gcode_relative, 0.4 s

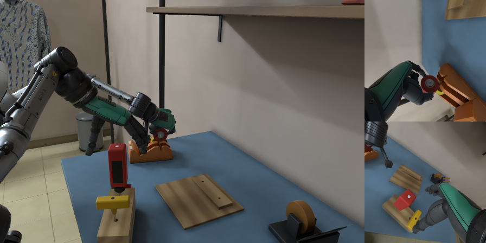R 480 -130 245, 0 0 -100, 100 0 0, 96, tips 15 -12 123, 21 106 124, 4 106 125, -13 107 122, -28 104 102. L 674 229 118, -2 73 -68, -99 6 9, 29, tips 15 -17 124, 16 -77 125, 6 -45 62, -10 -43 56, -22 -42 51. Camera 440 -741 542, 29 89 -36, 95 -30 3

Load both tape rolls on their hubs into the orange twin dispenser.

T2 G91 G1 X-0.4 Y-1.6 Z-8.8 A1.4 B-0.4 C1.2 S14.1
